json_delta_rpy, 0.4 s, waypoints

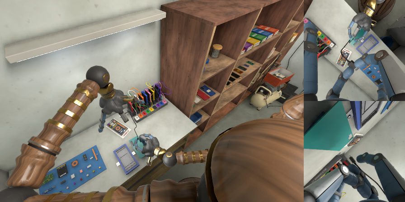R 592 179 97, 92 19 -34, 33 5 94, 0, tips 0 33 117, 22 0 179, 0 -8 151, -22 0 179. L 598 243 418, 0 -16 -99, -100 2 0, 10, tips 0 14 161, 129 0 171, 0 -16 161, -128 0 172. Base. Camera 138 368 1020, 55 -38 -74, -59 -81 -3

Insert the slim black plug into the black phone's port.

{"right": {"position": {"x": -1.4, "y": -0.2, "z": -0.1}, "thumb": {"thumb_x": 0.0, "thumb_y": 2.1, "thumb_z": 5.1}, "index": {"index_x": 0.4, "index_y": 0.0, "index_z": 0.2}, "middle": {"middle_x": -0.3, "middle_y": -13.0, "middle_z": -12.0}, "ring": {"ring_x": -0.2, "ring_y": 0.5, "ring_z": -0.5}}, "left": {"grip": 0.00, "thumb": {"thumb_x": 0.0, "thumb_y": -12.5, "thumb_z": -10.2}, "index": {"index_x": 0.2, "index_y": 0.0, "index_z": 0.0}, "middle": {"middle_x": 0.0, "middle_y": 20.6, "middle_z": -16.4}, "ring": {"ring_x": -0.9, "ring_y": 0.0, "ring_z": -0.4}}, "base": {"forward": -0.1, "left": 0.1, "turn_left": 0.0}}
